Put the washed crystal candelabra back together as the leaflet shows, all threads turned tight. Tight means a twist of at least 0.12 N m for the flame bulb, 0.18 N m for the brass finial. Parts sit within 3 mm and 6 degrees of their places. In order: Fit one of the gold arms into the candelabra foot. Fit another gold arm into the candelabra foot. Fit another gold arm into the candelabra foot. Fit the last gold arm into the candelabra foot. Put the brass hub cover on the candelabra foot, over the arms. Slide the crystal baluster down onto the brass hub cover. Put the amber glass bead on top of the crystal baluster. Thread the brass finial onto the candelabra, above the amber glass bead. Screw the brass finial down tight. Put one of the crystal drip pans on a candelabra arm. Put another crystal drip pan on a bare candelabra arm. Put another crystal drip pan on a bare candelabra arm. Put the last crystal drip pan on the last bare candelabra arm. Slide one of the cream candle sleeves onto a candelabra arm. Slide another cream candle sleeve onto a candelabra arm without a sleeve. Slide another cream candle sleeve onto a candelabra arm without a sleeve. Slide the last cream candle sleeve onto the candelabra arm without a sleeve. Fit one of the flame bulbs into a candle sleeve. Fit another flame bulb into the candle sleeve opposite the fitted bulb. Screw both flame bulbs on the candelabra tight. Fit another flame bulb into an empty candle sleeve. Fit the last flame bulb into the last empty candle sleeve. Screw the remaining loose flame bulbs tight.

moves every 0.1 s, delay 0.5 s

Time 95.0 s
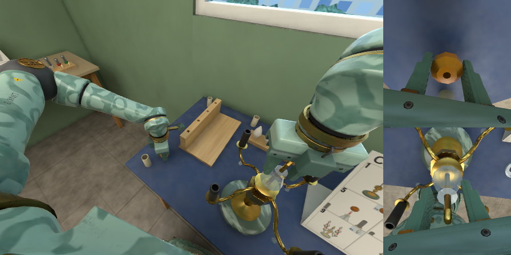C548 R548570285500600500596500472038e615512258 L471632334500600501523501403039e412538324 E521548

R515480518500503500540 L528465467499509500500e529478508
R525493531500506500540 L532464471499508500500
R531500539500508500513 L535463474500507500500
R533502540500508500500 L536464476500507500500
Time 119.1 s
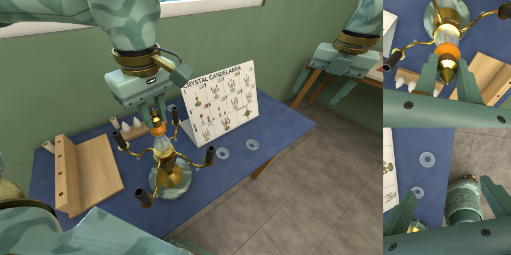C548 R591560341500600500579500438087e603510269 L480558311500600500422500438025e409504315 E521548

L500500498500534500500
L500500498500513500511
hold
L500500499500500500500
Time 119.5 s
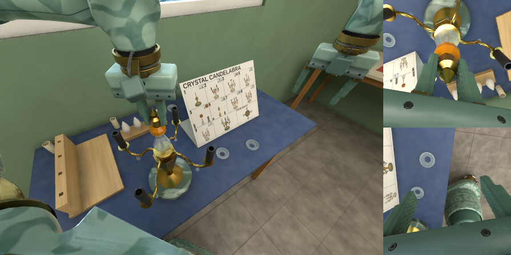C548 R591561341500600500579500438087e603510269 L480558311500600500401500516025e409503314 E521548

hold
L500500500
hold
L500499499500496500500
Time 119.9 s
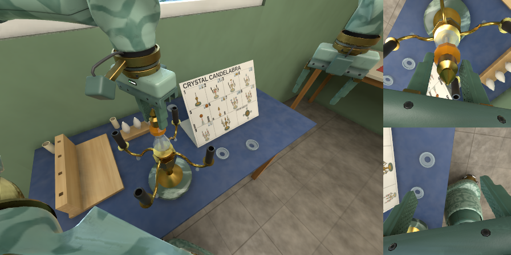C548 R591561341500600500579500438087e603510269 L480558311500600500416500554036e408503314 E521548

L500499499500477500500
L500500500500457500500
L500500500500446500500
L500500499500445500500e500500500
L500499499500444500500
L500499499500444500500
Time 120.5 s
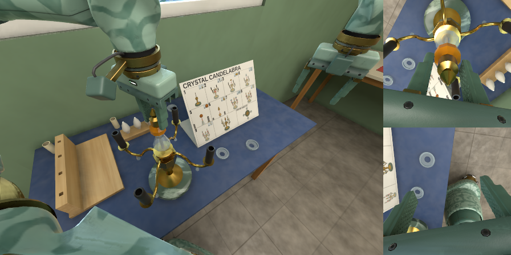C548 R591560341500600500579500438087e603510270 L480558311500600500415500553036e409503314 E521548

L500500500500445500500
L500500500500444500500
L500500500501444500500e500500500
L500499500501443500500
